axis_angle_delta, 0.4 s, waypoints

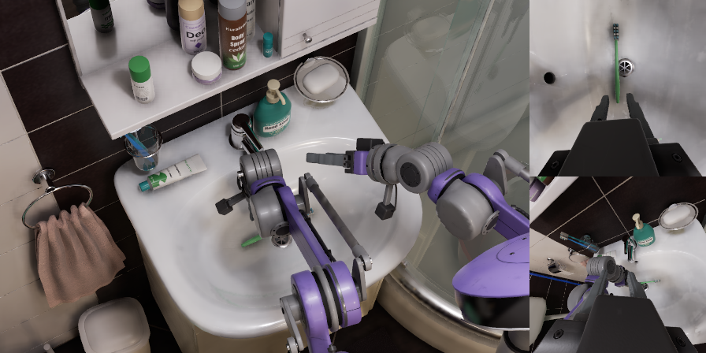R 444 -32 1083, 68 35 -65, -9 -83 -54, 36. L 504 59 779, 0 0 -100, -100 -7 0, 32. Camera -178 457 2480, 40 -24 -88, -48 -88 2

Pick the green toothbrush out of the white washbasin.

right position: 0.0 0.1 -0.1; rotation: 0.73 -0.54 0.42 0.5
left position: 0.1 -0.8 -7.0; rotation: 0.02 -0.03 -1.00 3.8
